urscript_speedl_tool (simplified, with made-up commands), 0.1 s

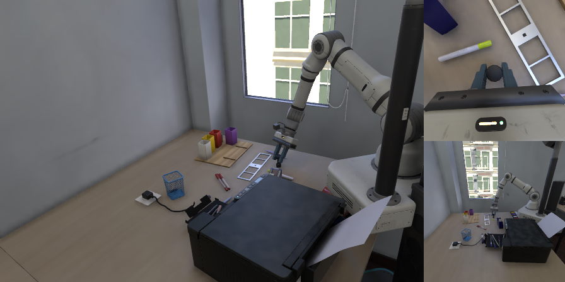R 248 741 1310, -42 87 -27, -56 -1 83, 29. Base. Camera 785, -4 43 90, 100 9 0

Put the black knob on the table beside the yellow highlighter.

speedl(in_tool([0.003, -0.005, 0.003, 0.00, 0.00, 0.00]), a=5)
rq_move(159)
set_base([0.000, 0.000, 0.00])
